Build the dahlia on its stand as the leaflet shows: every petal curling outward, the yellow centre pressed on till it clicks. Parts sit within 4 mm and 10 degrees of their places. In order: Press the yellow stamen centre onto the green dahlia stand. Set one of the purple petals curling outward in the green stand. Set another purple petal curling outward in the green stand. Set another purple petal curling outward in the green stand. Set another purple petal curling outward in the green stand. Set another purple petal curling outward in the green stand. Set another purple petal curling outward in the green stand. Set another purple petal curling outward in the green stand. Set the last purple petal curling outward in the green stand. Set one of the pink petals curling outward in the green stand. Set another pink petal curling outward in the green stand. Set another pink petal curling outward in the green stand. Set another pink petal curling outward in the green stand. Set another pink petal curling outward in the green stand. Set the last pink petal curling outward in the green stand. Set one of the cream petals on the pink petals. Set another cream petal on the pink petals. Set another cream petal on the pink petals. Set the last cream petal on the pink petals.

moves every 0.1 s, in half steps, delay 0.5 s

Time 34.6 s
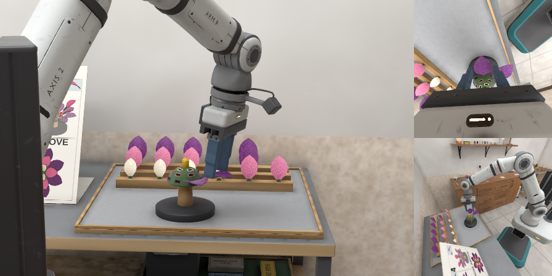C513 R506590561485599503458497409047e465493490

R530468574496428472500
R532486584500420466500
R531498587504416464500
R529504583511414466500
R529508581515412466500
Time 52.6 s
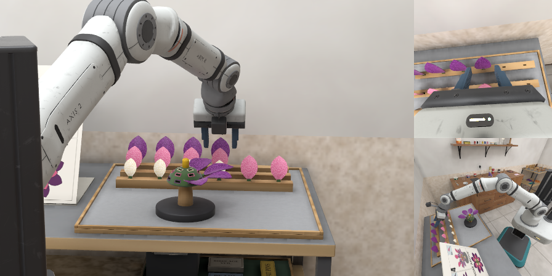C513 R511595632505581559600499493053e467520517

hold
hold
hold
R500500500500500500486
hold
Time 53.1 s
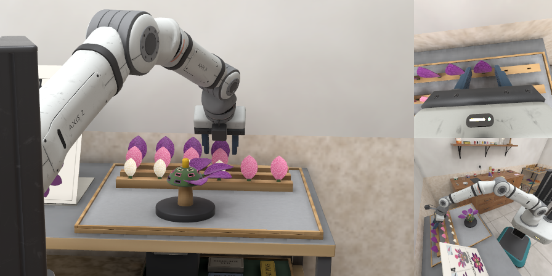C513 R511599635505581559600499493053e468524520

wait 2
R500490500
R500474500
R497450497496496500500
R491434488485492501500
R480426471470488501500
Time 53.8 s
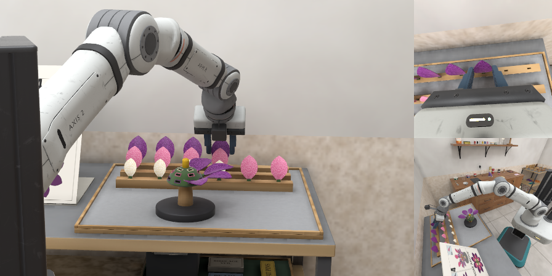C513 R511599635505581559600499493042e468524520

R464430445457484499500
R449444423447480496500
R440462409443478496500
R438480404438476494500
R438496399436474490500
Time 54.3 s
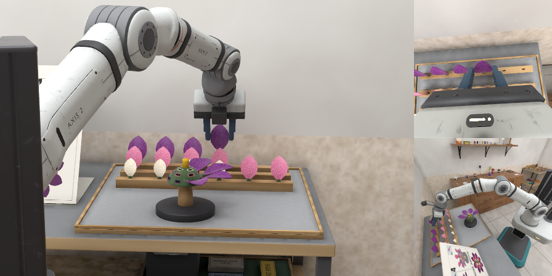C513 R509587633502586551600499498042e467523519

R440510399437474487500
R445520399442476488500
R454528406450480487500
R465534419459484488500
R478534438471488492500
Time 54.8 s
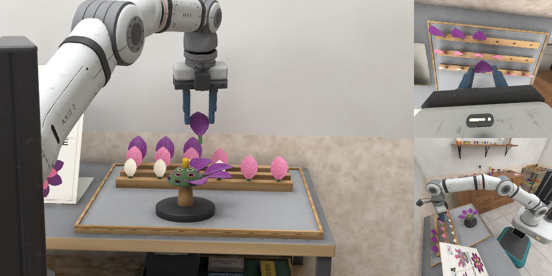C513 R497578614500599511599498515042e462521520

R491532459481492494500
R500522477490496497500
hold
R501502497498500501500
hold
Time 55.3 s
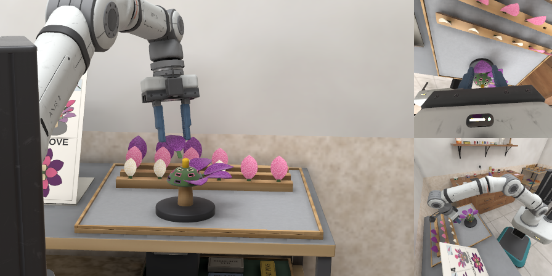C513 R486583592512595470595498533042e453516520

hold
hold
R502502495
R503504492502500499500
R505506490
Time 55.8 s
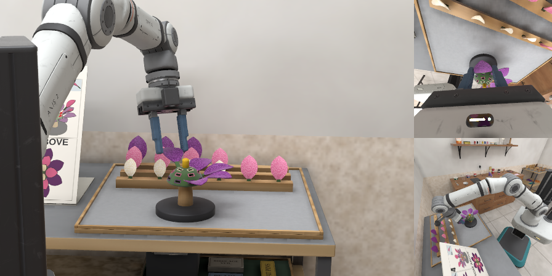C513 R485587587514592464594499535042e451515520

R505504490
R505506490
R505506490
R503506490
R505506490
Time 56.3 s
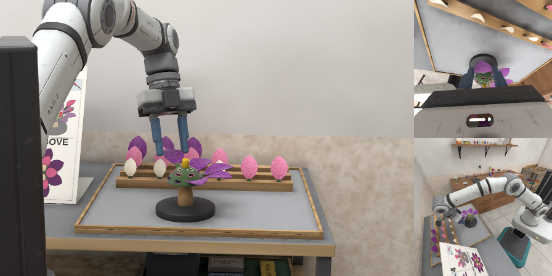C513 R486588587514592465594499535042e452514520

R505504490
R505504490
R505504490
hold
hold
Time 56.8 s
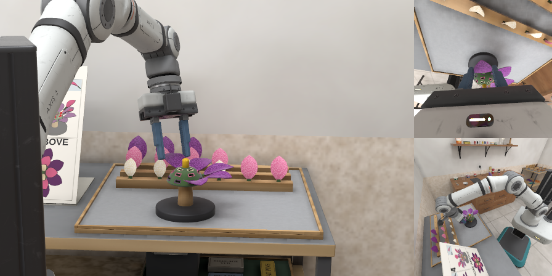C513 R486589584514593465594499535042e452512518

R501502497499500498510
R501502497499500498505
hold
hold
hold
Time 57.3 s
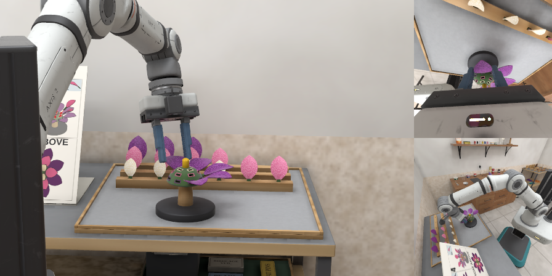C513 R487590582514593465594499535042e452510516

R499492503
R497476510
R497458525508504503500
R499448543523510509500
R506452566537516514500
R513466591551522515500
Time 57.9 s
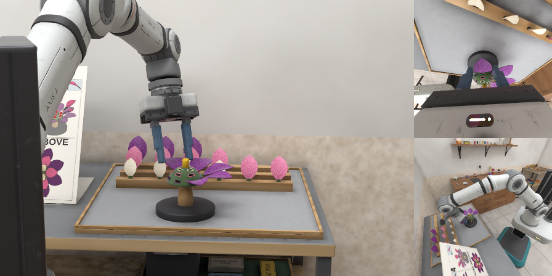C513 R487590582515593465594498535047e452510516

R518488609561526515500
R520506614570528514500
R520520610571528512500
R522530607570526510500
R520538597564524506500
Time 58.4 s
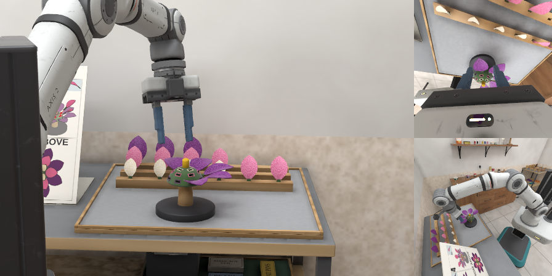C513 R487580592507598481596498527047e454511516

R519544583554520501500
R512544560540516500500
R507540540525510499500
R503526520515506499500
R499512509
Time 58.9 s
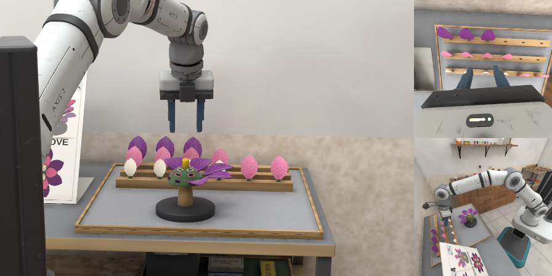C513 R492583617499595531600499506047e458510514

hold
hold
hold
R502508506500500500506
R502516512
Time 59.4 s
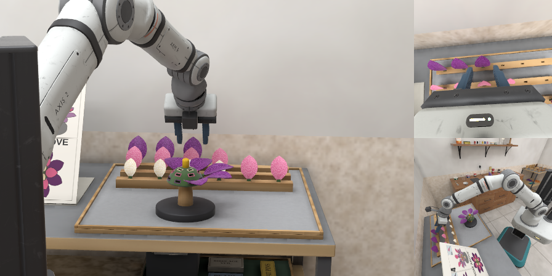C513 R495592631504581558600499494047e459512515

R502524516
R500522517
R499518515
R500516511
R500508506
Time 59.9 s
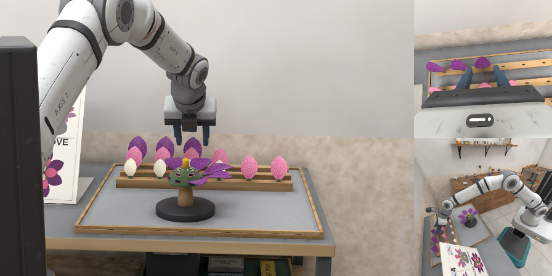C513 R495594632505581559600499494053e459513516

hold
hold
hold
R500500500500500500486
hold
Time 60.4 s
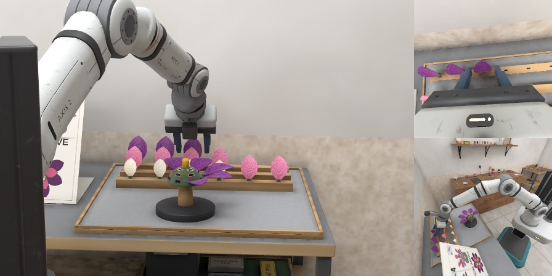C513 R495599636505581559600499494053e460518520

hold
hold
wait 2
R500488500
R500472500
R497450493496494500500
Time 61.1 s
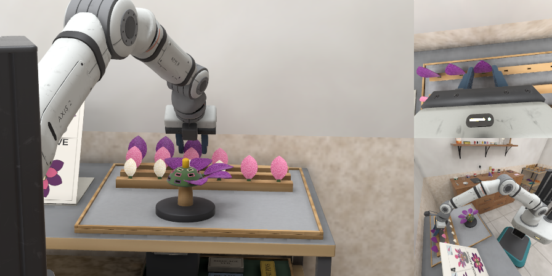C513 R495599636505581559600499494042e460518520

R492432484487484501500
R480422465476472498500
R464426439464460496500
R450440419457450493500
R446452407453444490500
R448470402451442484500
R448482398452442480500
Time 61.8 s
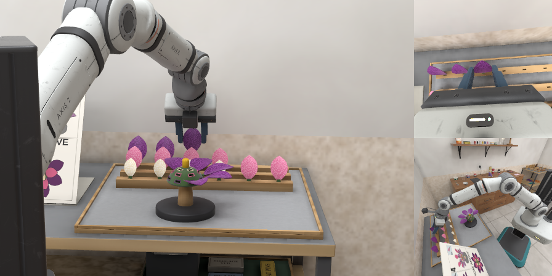C513 R494590635502583556600499498042e460516518

R449492395453442473500
R451500394458440469500
R457512392461442466500
R463524392468444465500
R478536402473452468500
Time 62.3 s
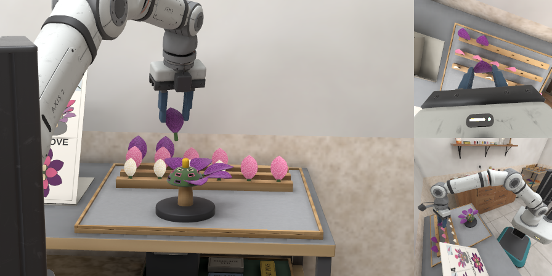C513 R484576616492597523592498539042e456510515

R492546417480460471500
R506548442485472478500
R512540465491482486500
R511526485495490493500
hold
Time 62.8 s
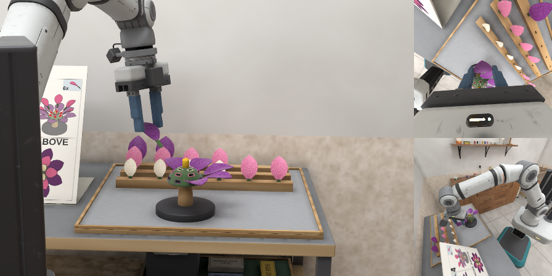C513 R472578587519598488558498581042e441496504

hold
hold
R500500500
R504502499502500499500
R507504497
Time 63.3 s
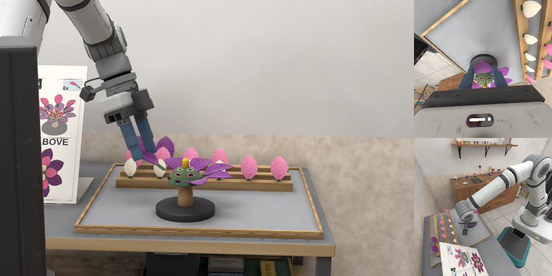C513 R473587577535592484542500591042e439493502

R511506496502498499500
R511506496
R511506496
R509504496
R509504495
R511506494
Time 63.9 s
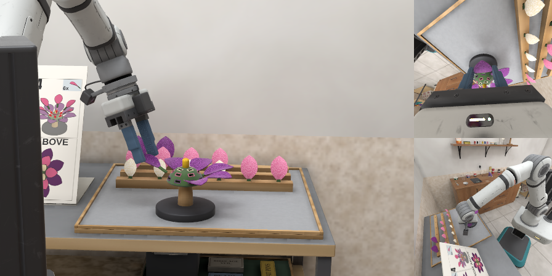C513 R474588577535592485542499591042e439493501

R513508495
R511506496
R509504496
hold
hold
